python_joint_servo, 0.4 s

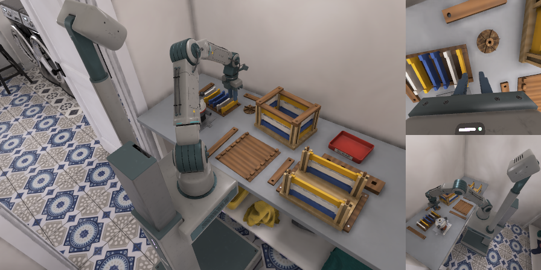R joints -44 42 -31 91 25 54 15, 574 216 100, -1 -1 -100, -18 -98 1, 26. Torso joints 543. Base. Camera -327 -549 975, 47 55 -69, 67 -73 -13
arm.servo_j([-0.766, 0.736, -0.541, 1.591, 0.431, 0.945, 0.265])
arm.gripper.move(0.026)
torso.move(0.543)
base.move(0.000, 0.000, 0.000)

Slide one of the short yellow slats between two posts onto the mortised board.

arm.servo_j([-0.775, 0.796, -0.495, 1.537, 0.432, 0.927, 0.240])
